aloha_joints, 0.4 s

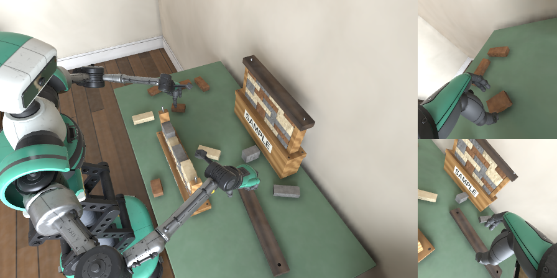R joints 94 75 -85 98 86 -57 7, 547 -348 1039, 1 0 -100, 95 30 0, 65, tips 15 7 125, 24 86 126, 6 86 125, -10 40 66, -21 39 59. L joints 48 41 -51 93 20 -99 94, 546 297 867, 0 -1 -100, -50 -87 0, 60, tips 15 -9 125, 24 -84 126, 7 -84 126, -10 -41 66, -22 -39 60. Torso joints 287. Base. Camera 277 -719 1837, 25 58 -78, 92 -40 0
[0.830, 0.724, -0.882, 1.624, 0.348, -1.722, 1.634, 0.63, 0.015, -0.009, 0.125, 0.024, -0.084, 0.126, 0.007, -0.084, 0.126, -0.010, -0.041, 0.066, -0.022, -0.039, 0.060, 1.634, 1.305, -1.478, 1.714, 1.495, -1.000, 0.126, 0.67, 0.015, 0.007, 0.125, 0.024, 0.086, 0.126, 0.006, 0.086, 0.125, -0.010, 0.040, 0.066, -0.021, 0.039, 0.059, 0.287, 0.000, 0.000, 0.000]

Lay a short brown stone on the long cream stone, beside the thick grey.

[0.785, 0.691, -0.904, 1.550, 0.303, -1.643, 1.666, 0.48, 0.015, -0.015, 0.125, 0.024, -0.076, 0.126, 0.007, -0.075, 0.126, -0.010, -0.041, 0.066, -0.021, -0.039, 0.060, 1.634, 1.306, -1.478, 1.715, 1.495, -1.001, 0.126, 0.67, 0.015, 0.007, 0.125, 0.024, 0.087, 0.126, 0.006, 0.086, 0.125, -0.010, 0.040, 0.065, -0.021, 0.039, 0.059, 0.287, 0.000, 0.000, 0.000]
